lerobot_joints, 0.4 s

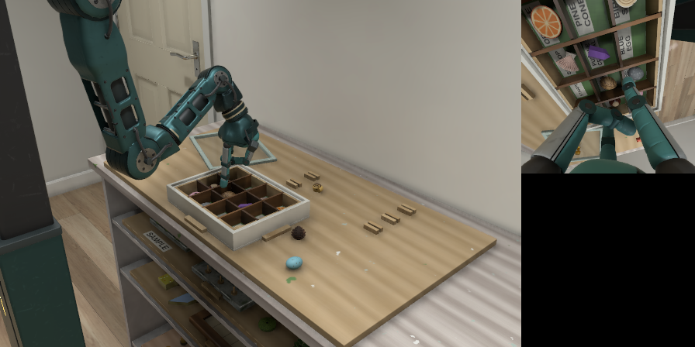R joints -11 4 117 -26 -100 -134, 401 32 111, -10 10 -99, -71 69 14, 67, tips 0 30 107, 31 18 164, -52 30 162. Torso joints 792. Base. Camera -258 -938 694, 54 71 -45, 79 -61 -1
{"j1.pos": -11.1, "j2.pos": 3.6, "j3.pos": 116.7, "j4.pos": -26.1, "j5.pos": -99.9, "j6.pos": -133.7, "grip.pos": 45, "thumb_x.pos": 0.0, "thumb_y.pos": 29.5, "thumb_z.pos": 106.7, "index_x.pos": 30.8, "index_y.pos": 17.8, "index_z.pos": 164.2, "middle_x.pos": -52.0, "middle_y.pos": 30.0, "middle_z.pos": 162.3, "t1.pos": 792.0, "forward.pos": 0.0, "left.pos": 0.0, "turn_left.pos": 0.0}

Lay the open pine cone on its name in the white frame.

{"j1.pos": -11.1, "j2.pos": 3.6, "j3.pos": 116.7, "j4.pos": -26.1, "j5.pos": -99.9, "j6.pos": -133.7, "grip.pos": 52, "thumb_x.pos": 0.0, "thumb_y.pos": 29.3, "thumb_z.pos": 106.1, "index_x.pos": 39.8, "index_y.pos": 23.0, "index_z.pos": 164.3, "middle_x.pos": -60.3, "middle_y.pos": 34.8, "middle_z.pos": 160.0, "t1.pos": 792.0, "forward.pos": 0.0, "left.pos": 0.0, "turn_left.pos": 0.0}
